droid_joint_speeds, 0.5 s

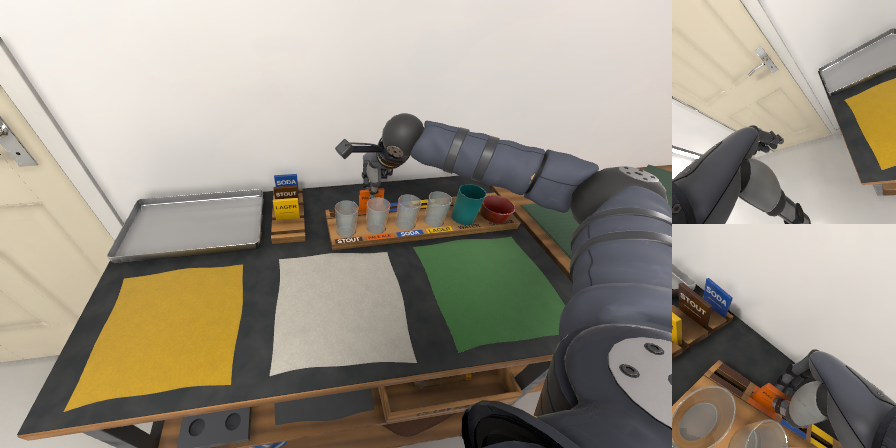R joints 74 66 -74 98 54 -70 55, 596 -397 85, 0 -1 -100, 94 -33 0, 3, tips 15 36 124, 23 54 125, 6 54 125, -10 43 56, -22 42 51. L joints 36 68 0 118 70 -99 26, 465 396 226, 0 0 -100, -100 0 0, 96, tips 15 12 123, 21 -106 124, 4 -106 125, -13 -107 122, -28 -104 102. Torso joints 606. Base. Head -29 43. Camera 123 -40 523, 64 -35 -68, -48 -88 0

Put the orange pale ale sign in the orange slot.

[-0.04, -0.01, -0.01, -0.01, -0.03, 0.04, 0.02, 1.00, 0.000, 0.000, 0.000, 0.000, 0.000, 0.000, 0.000, 0.000, 0.000, 0.000, 0.000, 0.000, 0.000, 0.000, 0.000, 0.00, 0.00, 0.00, 0.00, 0.00, 0.00, 0.00, 0.00, 0.000, 0.000, 0.000, 0.000, 0.000, 0.000, 0.000, 0.000, 0.000, 0.000, 0.000, 0.000, 0.000, 0.000, 0.000, 0.000, 0.000, 0.000, 0.000, 0.00, 0.00]
